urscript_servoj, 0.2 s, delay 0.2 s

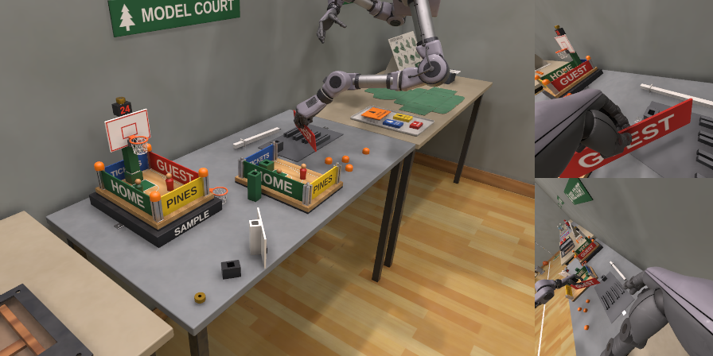R joints 1 50 128 97 -82 44, 349 -213 410, -56 67 -48, 82 38 -43, 96, tips 15 -12 123, 26 105 124, 5 106 125, -16 106 122, -40 102 103. L joints -31 25 114 8 -45 54, 339 367 155, 12 -31 -94, -86 -51 5, 0, tips 15 -42 122, 21 -55 124, 5 -55 124, -12 -43 56, -28 -39 51. Torso joints 662. Base. Camera 20 1845 753, 26 -83 -49, -95 -31 1
servoj([0.0094, 0.8764, 2.2344, 1.6892, -1.4337, 0.7674]) # right
rq_move(0) # right
set_thumb([0.015, -0.012, 0.123]) # right
set_index([0.026, 0.105, 0.124]) # right
set_middle([0.005, 0.106, 0.125]) # right
set_ring([-0.016, 0.106, 0.122]) # right
set_little([-0.040, 0.102, 0.103]) # right
servoj([-0.5337, 0.4303, 1.9830, 0.1415, -0.7802, 0.9362]) # left
rq_move(255) # left
set_thumb([0.015, -0.042, 0.122]) # left
set_index([0.021, -0.055, 0.124]) # left
set_middle([0.005, -0.055, 0.124]) # left
set_ring([-0.012, -0.043, 0.056]) # left
set_little([-0.028, -0.039, 0.051]) # left
set_torso([0.662])
set_base([0.000, 0.000, 0.0000])

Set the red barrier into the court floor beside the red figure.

servoj([-0.6374, 0.6409, 1.9734, 0.0004, -0.8064, 1.4959]) # left
set_thumb([0.018, -0.060, 0.114]) # left
set_index([0.020, -0.043, 0.119]) # left
set_middle([0.005, -0.047, 0.119]) # left
set_little([-0.027, -0.040, 0.051]) # left
set_base([0.000, 0.000, -0.0002])
